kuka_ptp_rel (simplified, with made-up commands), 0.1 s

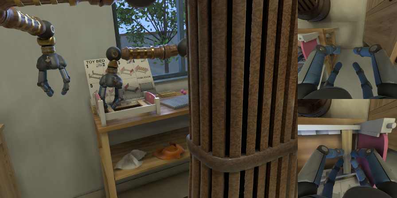R joints -6 61 -82 83 62 -80 42, 525 321 834, -3 23 -97, 72 68 13, 33, tips 0 -28 176, 24 4 176, 4 25 176, -26 -5 176. L joints 93 89 -99 117 84 -83 -23, 490 563 963, 0 0 -100, -69 73 0, 61, tips 0 40 178, 40 0 179, 0 -41 179, -40 0 178. Torso joints 344. Base. Camera -561 496 1144, 90 -34 -26, -38 -92 -8

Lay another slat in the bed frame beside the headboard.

R: PTP_REL {A1 -0.01, A2 -0.10, A3 -0.04, A4 -0.12, A5 -0.08, A6 0.11, A7 -0.09}
R: GRIP(17.8)
L: GRIP(60.4)
